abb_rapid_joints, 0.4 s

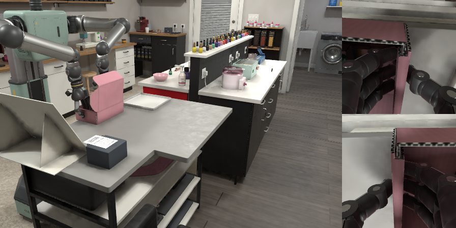R joints 92 35 -114 113 -65 -16 73, 484 -153 43, 17 2 -99, -5 100 1, 4, tips 0 -13 144, 23 11 146, 0 9 146, -23 7 145. L joints 92 20 -113 107 -67 -13 84, 481 65 43, 15 -1 -99, 3 100 0, 4, tips 0 12 144, 23 -9 147, 0 -10 147, -23 -10 147. Torso joints 745. Base. Camera 1508 -1204 588, -41 84 -36, 90 44 1
T_ROB_R: MoveAbsJ [92.2,35.1,-114.1,113.3,-64.9,-16.5,72.8], vmax, fine, tool0;
T_ROB_R: g_MoveTo 3.7;
T_ROB_R: Set_thumb [0.0,-12.9,144.4];
T_ROB_R: Set_index [23.0,10.5,146.5];
T_ROB_R: Set_middle [0.0,8.5,146.3];
T_ROB_R: Set_ring [-23.0,6.9,145.2];
T_ROB_L: MoveAbsJ [92.2,19.9,-113.1,107.1,-66.9,-13.2,84.2], vmax, fine, tool0;
T_ROB_L: g_MoveTo 3.8;
T_ROB_L: Set_thumb [0.0,11.9,144.3];
T_ROB_L: Set_index [23.0,-9.4,146.8];
T_ROB_L: Set_middle [0.0,-9.5,146.7];
T_ROB_L: Set_ring [-23.0,-9.5,146.8];
Set_torso [745.1];
Set_base [0.0,0.0,0.0];

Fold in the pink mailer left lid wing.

T_ROB_R: MoveAbsJ [92.1,35.1,-114.2,113.1,-64.9,-16.4,72.5], vmax, fine, tool0;
T_ROB_R: g_MoveTo 0.0;
T_ROB_R: Set_thumb [0.0,6.9,135.1];
T_ROB_R: Set_index [23.0,-2.9,140.8];
T_ROB_R: Set_middle [0.0,-3.8,141.0];
T_ROB_R: Set_ring [-23.0,-1.8,141.3];
T_ROB_L: MoveAbsJ [91.2,19.5,-113.6,106.6,-66.5,-14.1,84.3], vmax, fine, tool0;
T_ROB_L: g_MoveTo 0.0;
T_ROB_L: Set_thumb [0.0,-7.8,133.5];
T_ROB_L: Set_index [23.0,2.9,141.8];
T_ROB_L: Set_middle [0.0,3.0,141.6];
T_ROB_L: Set_ring [-23.0,2.4,141.0];
Set_base [0.1,0.2,0.0];
